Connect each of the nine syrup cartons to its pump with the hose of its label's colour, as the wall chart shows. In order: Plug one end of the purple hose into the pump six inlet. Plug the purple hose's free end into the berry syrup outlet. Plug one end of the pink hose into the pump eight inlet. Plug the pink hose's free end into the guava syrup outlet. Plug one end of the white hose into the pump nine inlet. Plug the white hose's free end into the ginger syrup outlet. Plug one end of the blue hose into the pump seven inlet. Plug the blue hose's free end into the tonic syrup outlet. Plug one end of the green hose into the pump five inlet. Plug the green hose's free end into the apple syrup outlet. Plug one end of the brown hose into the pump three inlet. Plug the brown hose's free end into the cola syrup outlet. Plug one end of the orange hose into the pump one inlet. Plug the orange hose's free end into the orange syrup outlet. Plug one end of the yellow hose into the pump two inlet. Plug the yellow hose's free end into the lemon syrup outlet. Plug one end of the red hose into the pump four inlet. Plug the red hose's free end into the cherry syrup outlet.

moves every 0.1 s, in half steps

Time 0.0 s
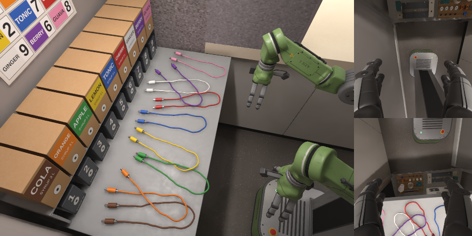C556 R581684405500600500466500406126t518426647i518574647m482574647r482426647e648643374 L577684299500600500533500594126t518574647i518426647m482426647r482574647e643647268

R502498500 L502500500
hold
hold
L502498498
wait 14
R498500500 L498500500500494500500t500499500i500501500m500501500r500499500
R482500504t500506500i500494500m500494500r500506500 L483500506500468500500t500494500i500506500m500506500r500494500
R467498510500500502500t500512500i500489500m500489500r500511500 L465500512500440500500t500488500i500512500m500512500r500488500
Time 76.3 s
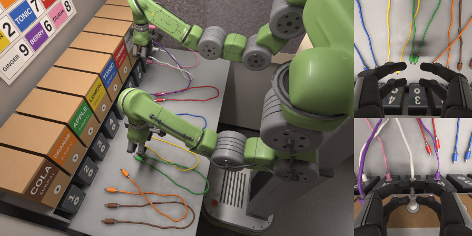C556 R458669453489599503473500404000t518491631i518506630m482513630r482485631e532635427 L464681345490599503472500404024t518520631i518480631m482480631r482520631e536650321

hold
R490498503500500500500
R496498502
R504498500
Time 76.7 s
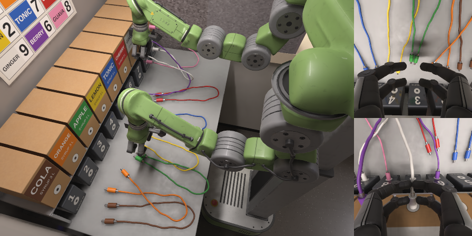C556 R457669453489599503473500404000t518491631i518506630m482513630r482485631e531635427 L463681345490599503472500404024t518520631i518480631m482480631r482520631e536650321

R506500499
R506500499500500500500
hold
hold
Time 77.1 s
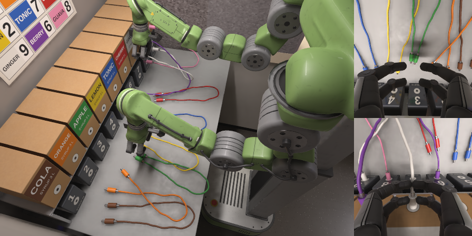C556 R457669453489599503473500404000t518491631i518506630m482513630r482485631e532636427 L463681345490599503472500404024t518520631i518480631m482480631r482520631e536650320

L496498466500496502500e501494492
R506500497t500515487i500478482m500477483r500525482 L488498433500494502500
Rt500503495i500494494m500490494r500511493 L485498411500492502500
R510496497t500491499i500510499m500504499r500498498 L484498403500490502500
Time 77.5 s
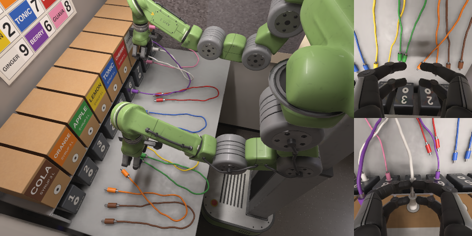C556 R458670453489599503473500404000t518491631i518506630m482513630r482485631e532635427 L460681333489599503476500403024t518520631i518480631m482480631r482520631e537650317

R525476493t500489500i500514500m500507500r500495499 L481496400500488502500
R545460486500498500500t500489500i500516501m500508500r500493500 L481496398500490502500
R567470475500496500500t500495500i500509501m500506501r500494501 L481496398499490504500
R582494464500496500500m500502501r500498501 L481496400499490504500
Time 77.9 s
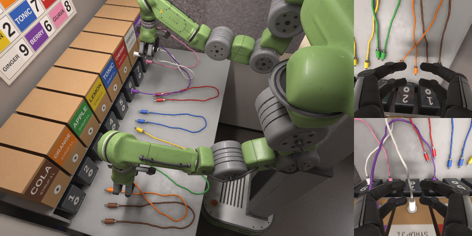C556 R466664450488599503474500403026t518479631i518521630m482520630r482480630e540634424 L455681311487599503484501401024t518520631i518480631m482480631r482520631e534649312

R568524443500494498500i500499500 L482496402498490502500
R541550428500494498500 L482498405498490502500e479488474
R516566421500494498500 L482498424498490502500
R502570421500494498500 L487498445498494502500
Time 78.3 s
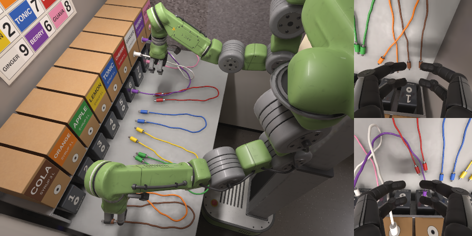C556 R476673436488599503478500402024t518480630i518520630m482520631r482480631e551644417 L451680291486599502491501400024t518520631i518480631m482480631r482520631e530647306

R496570422500494498500 L494498470
R499570424498494500500 L501498492498498502500
R501570423498496502500
R501570425498496502500
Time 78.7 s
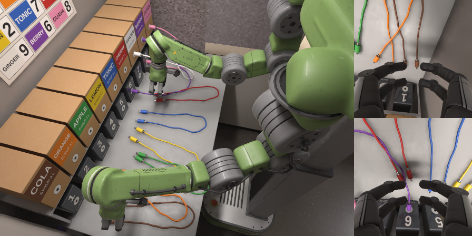C556 R474691416488599503483501402024t518480630i518520630m482520631r482480631e553655411 L450680287485599501493500400024t518520631i518480631m482480631r482520631e529647305

R499570428498494502500
R498566432
R499554446500496500500
R502536464
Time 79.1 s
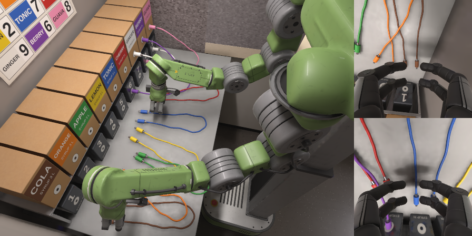C556 R474704403489599503486501401024t518480630i518520630m482520631r482480631e555662407 L450680287485599501493500400024t518520631i518480631m482480631r482520631e529647305

R500520484498498502500
R498508498
R499502504
hold
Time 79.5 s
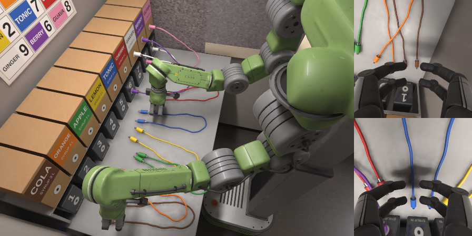C556 R473706402488599502486500401024t518480630i518520630m482520631r482480631e555663406 L450680287485599501493500400024t518520631i518480631m482480631r482520631e529647305

hold
hold
L502498500
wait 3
R482504504
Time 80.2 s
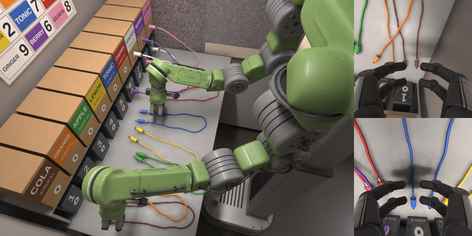C556 R473706402488599502486500401024t518480630i518520630m482520631r482480631e555663406 L450680287485599501493500400024t518520631i518480631m482480631r482520631e529647305

R461514507500500502500
R451526508500502504500
R455534508
R472534505
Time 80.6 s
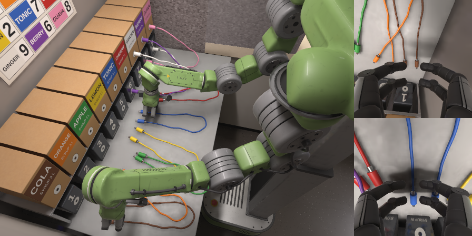C556 R464710403487599502486500401024t518480630i518520630m482520631r482480631e548663406 L450680287485599501493500400024t518520631i518480631m482480631r482520631e529647305

R490530503t500503500i500498500m500497499r500503499
R500518502t500505500i500495500m500495499r500505499
R504506501m500495500r500505500
Rt500504500i500496500m500495500r500505500
